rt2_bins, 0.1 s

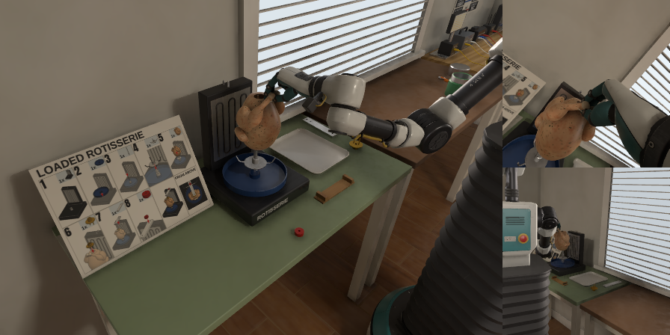R 602 -442 1178, 26 -60 -76, 31 -70 65, 0, tips 17 49 121, 24 55 125, 6 45 122, -10 43 56, -22 42 51. Base. Camera 1029 346 1609, -34 -73 -60, -91 42 1

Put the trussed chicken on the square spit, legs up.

0 128 128 119 128 128 128 254 128 128 128 128 128 128 128 128 128 128 128 128 128 128 128 128 128 128
